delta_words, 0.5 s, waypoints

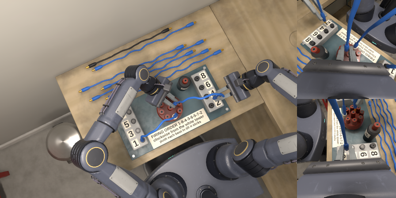R 282 1020 173, -65 70 -30, -42 -1 91, 14. L 100 1002 146, 64 69 -34, -48 0 -88, 14. Base. Camera 1138, 0 99 16, 100 0 0

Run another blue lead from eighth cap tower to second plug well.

R right 1 down 18 near 25 tipnear 3 ccw 2 tipleft 6 close 14 L right 25 down 16 near 21 tipnear 3 cw 5 tipright 4 close 14 B500500500
